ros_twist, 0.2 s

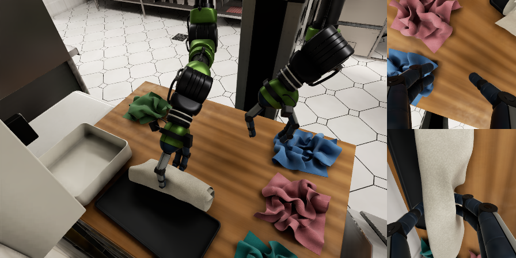R 705 1 77, 28 0 -96, -96 4 -27, 43, tips 0 -52 146, 12 8 147, -12 9 147. L 520 188 135, 21 0 -98, 37 -93 7, 60, tips 0 39 145, 12 -38 147, -12 -38 147. Base. Camera 960 251 600, -57 -39 -72, -50 87 -7

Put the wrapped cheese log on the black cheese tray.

right_twist: {linear: {x: 0.129, y: -0.002, z: 0.011}, angular: {x: -0.01, y: -0.01, z: -0.04}}
right_gripper: {position: 0.028}
right_thumb: {thumb_x: 0.000, thumb_y: 0.000, thumb_z: 0.000}
right_index: {index_x: 0.000, index_y: 0.000, index_z: 0.000}
right_middle: {middle_x: 0.000, middle_y: 0.000, middle_z: 0.000}
left_twist: {linear: {x: 0.000, y: 0.000, z: 0.000}, angular: {x: 0.00, y: 0.00, z: 0.00}}
left_gripper: {position: 0.060}
left_thumb: {thumb_x: 0.000, thumb_y: 0.000, thumb_z: 0.000}
left_index: {index_x: 0.000, index_y: 0.000, index_z: 0.000}
left_middle: {middle_x: 0.000, middle_y: 0.000, middle_z: 0.000}
cmd_vel: {linear: {x: 0.000, y: 0.000}, angular: {z: 0.00}}
